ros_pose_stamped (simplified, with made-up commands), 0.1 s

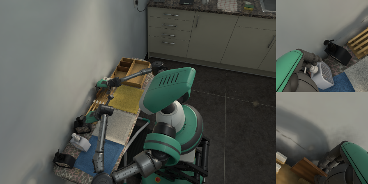R 678 -237 821, 38 -1 -92, 92 -1 38, 2, tips 15 37 124, 21 54 125, 4 54 125, -13 54 122, -28 53 110. L 486 120 992, 0 0 -100, -100 0 0, 96, tips 15 12 123, 21 -106 124, 4 -106 125, -13 -107 122, -28 -104 102. Base. Camera 48 550 1903, 23 -61 -76, -95 -30 -5
right_pose: {position: {x: 0.6778, y: -0.2374, z: 0.8209}, orientation: {x: 0.698, y: 0.689, z: 0.135, w: 0.139}}
right_gripper: {position: 0.0019}
right_thumb: {thumb_x: 0.0154, thumb_y: 0.0372, thumb_z: 0.1242}
right_index: {index_x: 0.0212, index_y: 0.0540, index_z: 0.1250}
right_middle: {middle_x: 0.0045, middle_y: 0.0541, middle_z: 0.1253}
right_ring: {ring_x: -0.0126, ring_y: 0.0540, ring_z: 0.1222}
right_little: {little_x: -0.0276, little_y: 0.0526, little_z: 0.1097}
left_pose: {position: {x: 0.4855, y: 0.1200, z: 0.9922}, orientation: {x: 0.707, y: -0.707, z: -0.001, w: 0.000}}
left_gripper: {position: 0.0960}
left_thumb: {thumb_x: 0.0151, thumb_y: 0.0120, thumb_z: 0.1231}
left_index: {index_x: 0.0211, index_y: -0.1057, index_z: 0.1242}
left_middle: {middle_x: 0.0040, middle_y: -0.1062, middle_z: 0.1253}
left_ring: {ring_x: -0.0125, ring_y: -0.1069, ring_z: 0.1216}
left_little: {little_x: -0.0281, little_y: -0.1044, little_z: 0.1022}
base: {forward: 0.0000, left: 0.0000, turn_left: 0.000}

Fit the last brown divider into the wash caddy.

right_pose: {position: {x: 0.6771, y: -0.2374, z: 0.8264}, orientation: {x: 0.699, y: 0.688, z: 0.136, w: 0.139}}
right_gripper: {position: 0.0000}
right_thumb: {thumb_x: 0.0167, thumb_y: 0.0496, thumb_z: 0.1203}
right_index: {index_x: 0.0207, index_y: 0.0487, index_z: 0.1231}
right_middle: {middle_x: 0.0038, middle_y: 0.0518, middle_z: 0.1237}
right_ring: {ring_x: -0.0125, ring_y: 0.0510, ring_z: 0.1212}
right_little: {little_x: -0.0270, little_y: 0.0523, little_z: 0.1093}
left_pose: {position: {x: 0.4854, y: 0.1201, z: 0.9923}, orientation: {x: 0.707, y: -0.707, z: 0.000, w: 0.000}}
